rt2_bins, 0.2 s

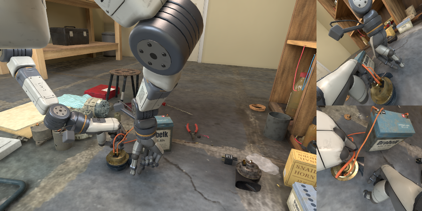R 281 -30 32, -45 -19 -87, 76 43 -48, 10, tips 15 29 125, 15 64 125, 6 44 74, -10 40 66, -21 39 59. L 259 71 65, 42 -2 -91, -90 4 -42, 0, tips 21 -44 80, 17 -48 125, 6 -43 74, -10 -41 66, -22 -39 60. Camera 116 -474 441, 43 83 -37, 89 -44 4

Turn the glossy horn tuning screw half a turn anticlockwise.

0 128 128 128 128 128 128 229 128 128 128 128 128 128 128 128 128 128 128 128 128 128 128 128 128 127 128 128 128 255 128 128 128 128 129 128 128 128 128 128 128 128 128 128 128
